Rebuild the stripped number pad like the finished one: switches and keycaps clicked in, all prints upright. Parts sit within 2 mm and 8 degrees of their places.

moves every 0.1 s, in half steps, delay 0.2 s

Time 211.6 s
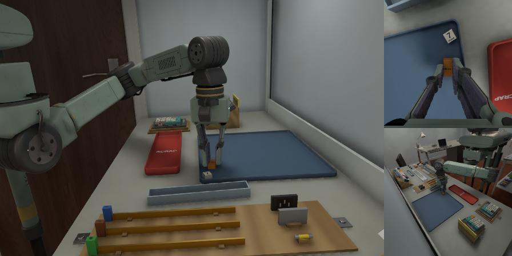C517 R503565402500600500403500523016e441522465

R478470544500472500500
R464472569500456500500
R456482586500446500500
R451490594500440500500
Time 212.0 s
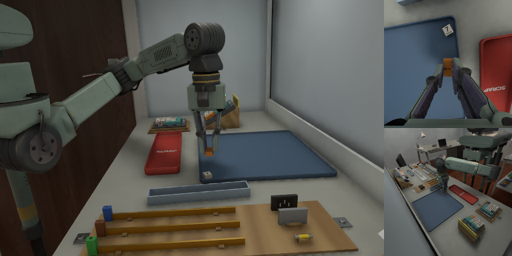C517 R501558407500600500401500512016e436519467

R449496598500438502500
R449498598500436502500
R451500598500436500500
R451500596502438500500
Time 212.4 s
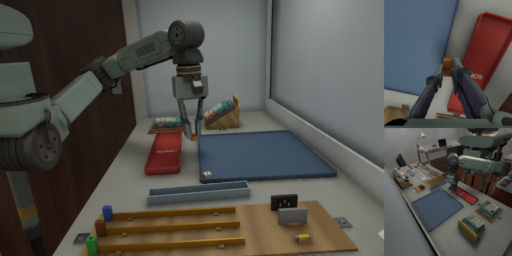C517 R491555428500600500405500469016e416518473

R451500596502440502500
R449500598502438502500
R449500598500438500500
R451500598500438500500
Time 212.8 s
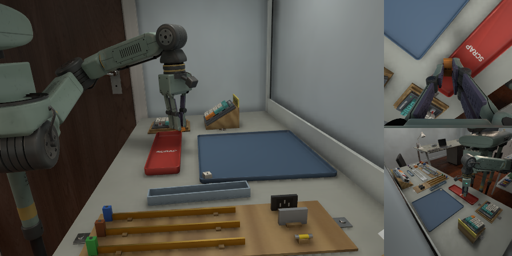C517 R480555449500600500430500428016e396518474

R451504596502440500500
R453506592502442500500e451490484
R459508581502452500500
R466508567502464500500
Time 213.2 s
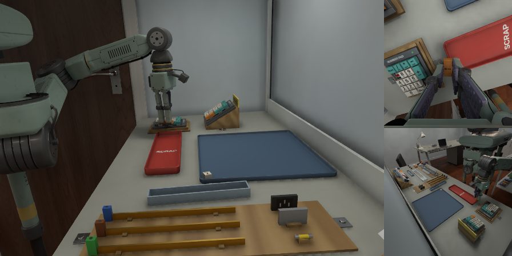C517 R469555471500600499471499404016e381518472

R478506542500478500500
R490504519500490500500
R497504506502496502500
hold
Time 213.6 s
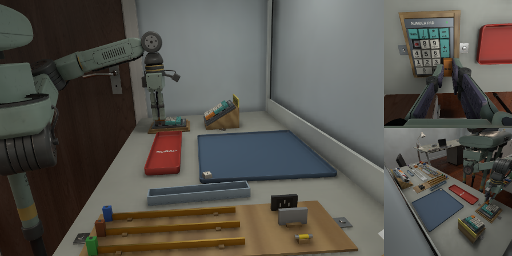C517 R462557485501600499500499400016e375517470

hold
hold
R500502498
R500506498
R500512500
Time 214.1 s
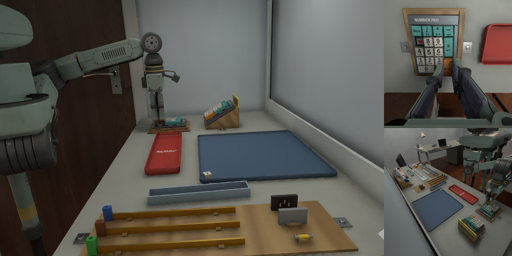C517 R461557486500600500502500400016e375517469

R502516500
R502512500
R500504500500500498510
R500502500500500498506
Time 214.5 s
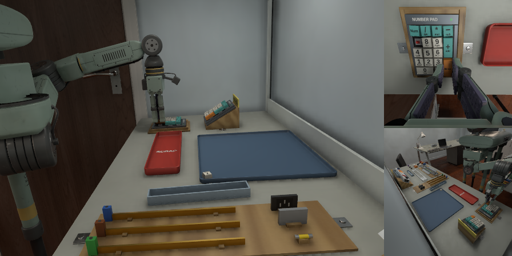C517 R461560486500600500501500400016e375518470

hold
R500502502
hold
hold
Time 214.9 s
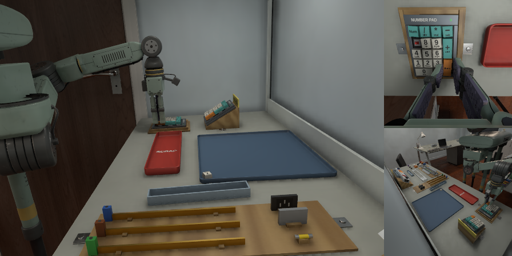C517 R462560486501600500501500400021e374519470

R500502500500500500493
hold
hold
R500502500
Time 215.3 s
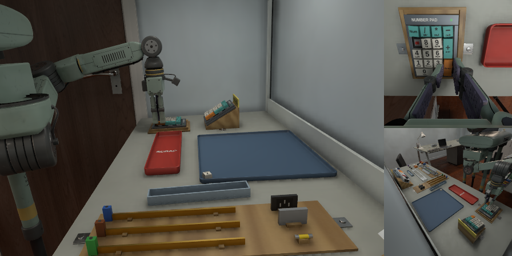C517 R462560486501600500501500400018e374519470

R500502500498500502507
hold
R500502500500500500500
R500502502
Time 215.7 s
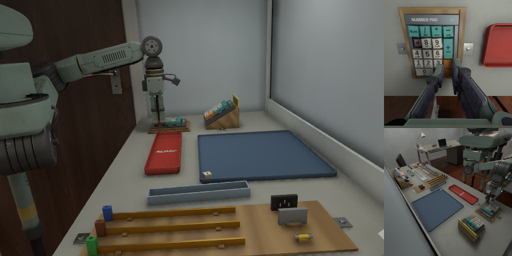C517 R462560486500600500501500400017e375519470

hold
hold
hold
R500496500
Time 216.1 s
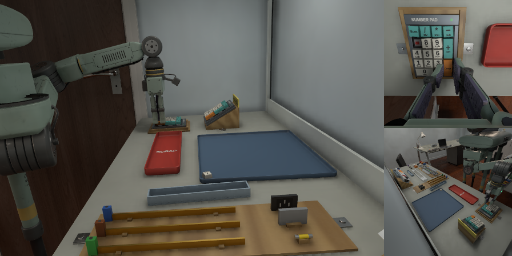C517 R462560486500600500501500400021e375519470

R500494500
R500494500
hold
hold
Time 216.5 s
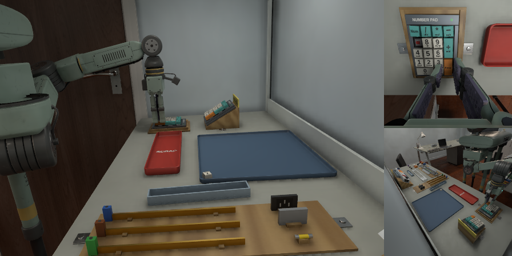C517 R461559486500600500502500400022e375518470

R500500500500500500486
hold
hold
hold
hold
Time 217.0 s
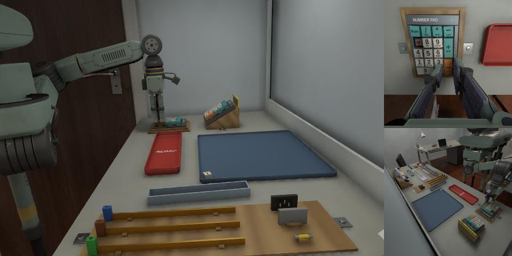C517 R461559486500600500502500400018e375518470

hold
hold
R500510500
R500520498
R500526500
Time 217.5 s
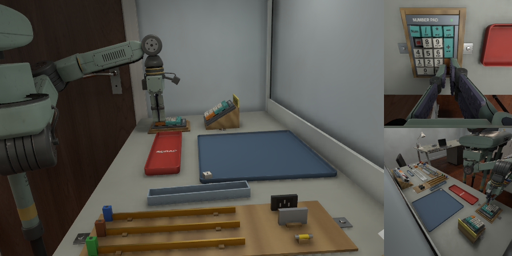C517 R461559486500600500502500400006e375518470

R500532500
R500534500
hold
hold
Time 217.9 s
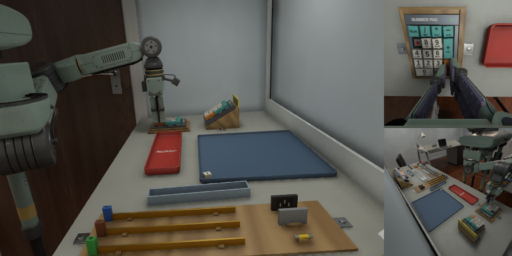C517 R461560486501600501502501400006e374519470

R500512500
R500490498
R503482492
R508478481500498500516
R520484456500496500500
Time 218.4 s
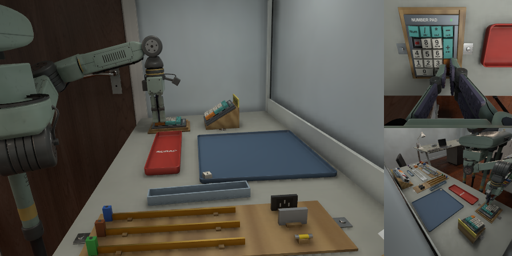C517 R462559486500600500501500400006e375519470

R529488428500494500500
R536492409500492500500
R539496403500492500500
R541498397500490500500e547500512
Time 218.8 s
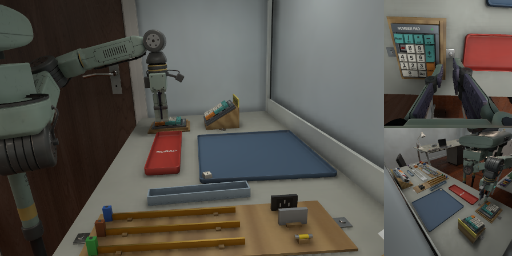C517 R466556474500600500505500400022e377515469

R539500397498490500500e553506515
R539500401498492500500e554488505
R539500401498492500500e564492504
R541500399498490500500e574502507
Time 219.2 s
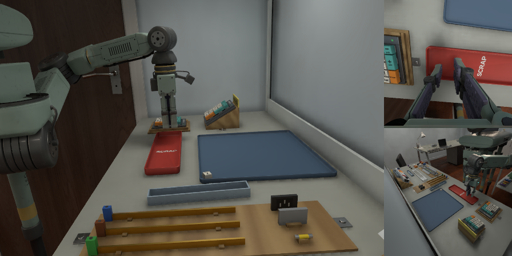C517 R475555451500600501512501401022e387513471

R541500401498490500500e578496501
R539500399500490500500e588504500
R539500397500490498500e589498492
R541502401498492498500e584486482
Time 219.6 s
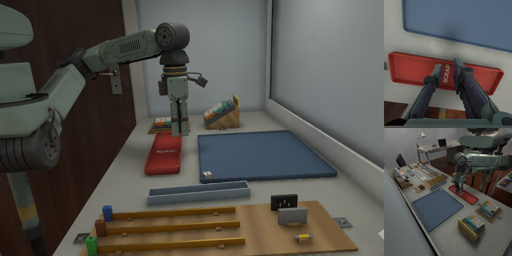C517 R484555429499600500519501402022e403511471

R541504401498492500500e594500480
R541510399498490500500e599502473
R539516405498492500500e593508468
R532516417500494498500e587518470
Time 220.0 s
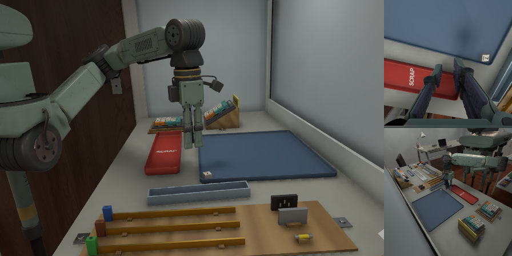C517 R492556407500600500526500403022e424510467

R526518432500494498500e567514474
R518516457
R508512481498498500500
hold
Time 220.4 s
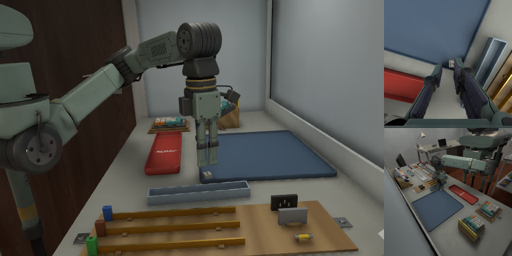C517 R499560389500600501531501405022e442512460

R502502500
hold
R500500500
R500500500500500500486
R500502500
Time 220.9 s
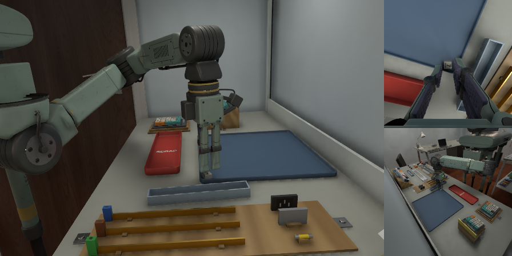C517 R499561388500600500531500405022e445512459

R500504500
R500508500500502500500
R500512502
R498510502
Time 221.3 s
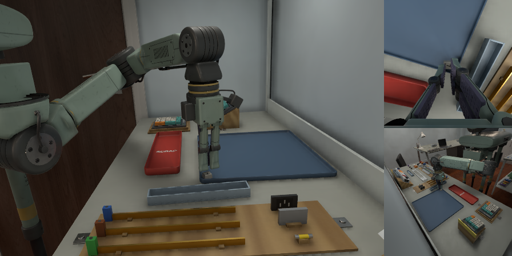C517 R499561388500600500531500405007e445512459

R498506500
R500508500
R500512500
R500510500
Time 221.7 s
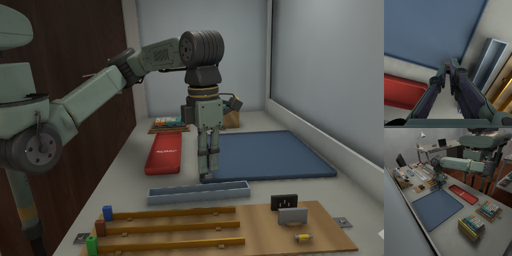C517 R499563388500600500531500405007e445513459

R500506500
R502504502
R503504506
R507504515
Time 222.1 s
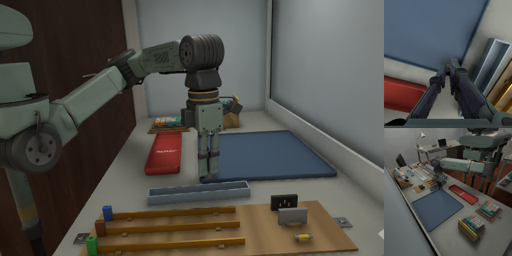C517 R499565388500600500531500405007e445514460

R508504519
R507504517
R503502510
R501496506
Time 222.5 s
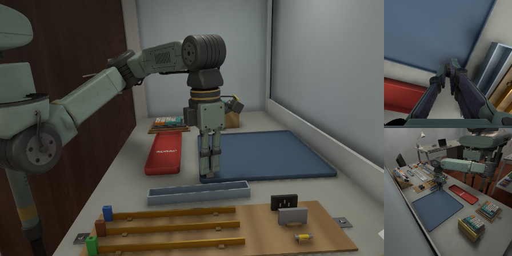C517 R500565391500600500531500405007e444514461

R502488502500500500518
R500484500
R500486498
R500490498
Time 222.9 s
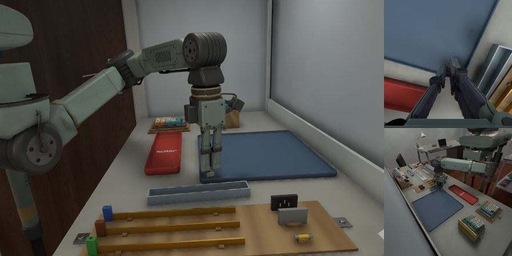C517 R501563392500600500531500405009e443514461

R498492498
R498494498
hold
R500498500
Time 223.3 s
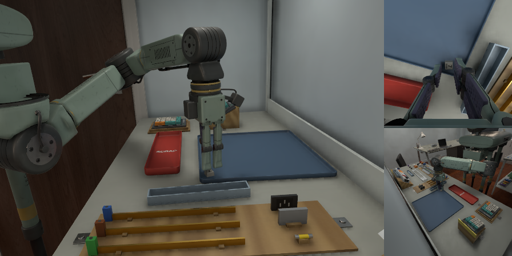C517 R501561391500600500531500405025e443513460

hold
hold
hold
R500508498500502500500
R498516498500504500500
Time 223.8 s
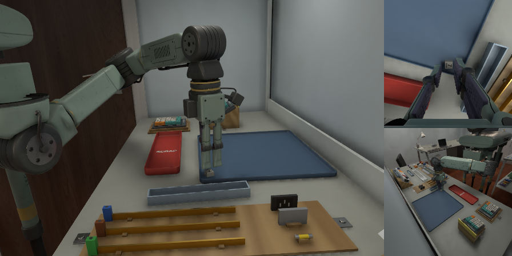C517 R501561391500600500531500405025e443513460

R498522498
R498522500
R500514500
hold
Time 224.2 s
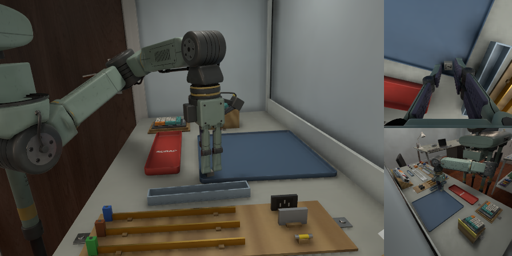C517 R500564391500600500529500404025e443514461

R500502500
R500502500500500498475
R500500500
hold
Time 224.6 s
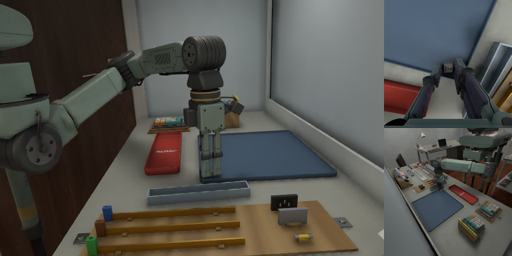C517 R500566391500600500529500404025e444515461

hold
hold
hold
hold
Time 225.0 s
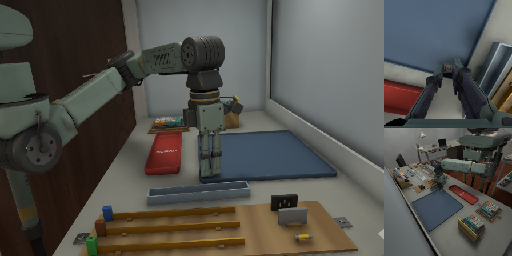C517 R500566391501600500529500404016e443515461

hold
R500488500
R500474500
R497468508500498500500
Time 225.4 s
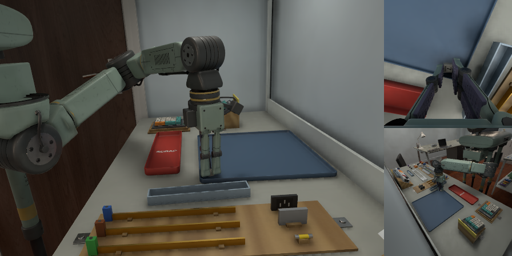C517 R500566391501600500529500404016e443515461

R494468520500492502500
R488470547500484502500
R483474573500476500500
R476482590500468500500
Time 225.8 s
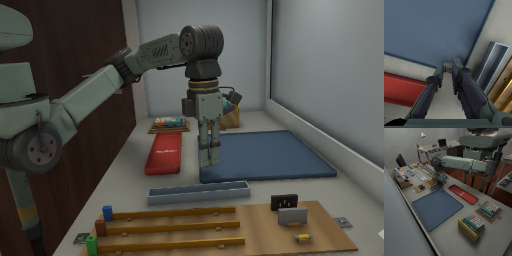C517 R500559393500600500531500405016e441512461

R475490596502466500500
R475496600502466500500e425512527
R475498602500466500500
R473500602500466502500
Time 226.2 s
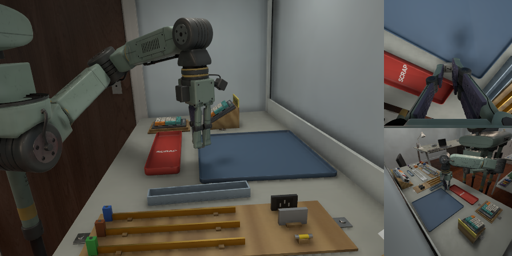C517 R495555411501600500552499414016e426511467

R473500600502466502500
R475500598502466500500
R475500602502464500500
R475500600500466500500
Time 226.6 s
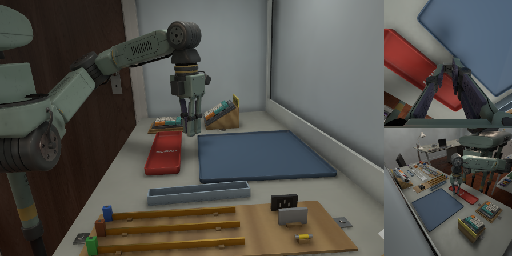C517 R490555434500600499572499431016e410514472

R475500600500466500500
R473500602502464500500
R473500600502466500500
R475500602502466500500
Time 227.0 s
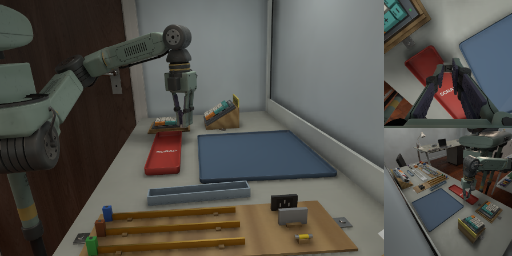C517 R484555457500600499588499452016e398516473

R475502600502466500500
R473504600502466500500e486508503
R475506598502468500500
R478508584502472500500
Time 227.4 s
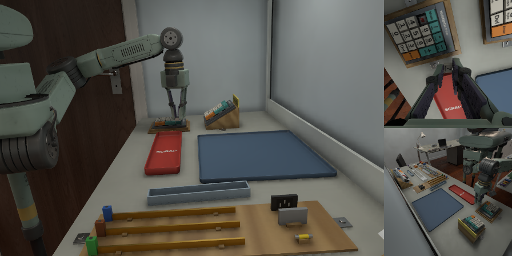C517 R479555479500600499597500477016e391516473

R484508569502478500500
R490506543502488500500
R496504520500494500500
R499502506
